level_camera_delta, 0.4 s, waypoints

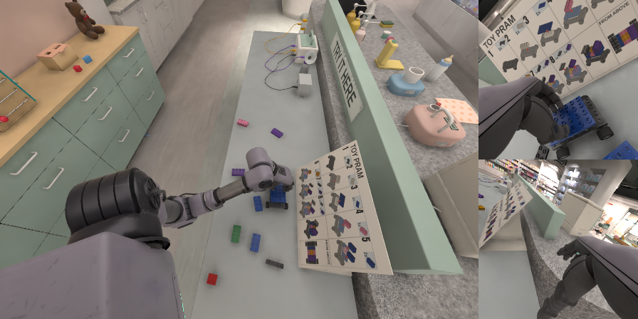R 345 579 -257, 1 96 26, 76 -18 63, 96, tips 15 -12 123, 26 105 124, 5 106 125, -16 106 122, -40 102 103. L 168 690 300, 0 100 0, -100 0 0, 33, tips 15 -23 124, 23 -71 125, 5 -71 126, -11 -40 66, -27 -38 60. Base. Head 68 57. Camera 770, 0 84 54, 100 0 0

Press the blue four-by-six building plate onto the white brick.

R501501501500500500500 L495518500500500500499t500501500i500501500m500500500r500501500l500500500 B500500500
